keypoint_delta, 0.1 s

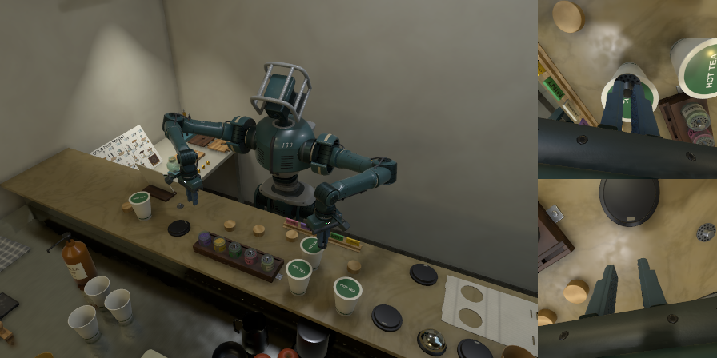R -339 939 1172, -3 100 -3, -71 0 70, 26. L 167 902 888, 0 100 1, -90 1 -43, 11. Base. Camera 1063, -1 58 81, 100 2 0

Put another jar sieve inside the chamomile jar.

R460505541502500504504499505 L443501514510500505491500495 B500500500
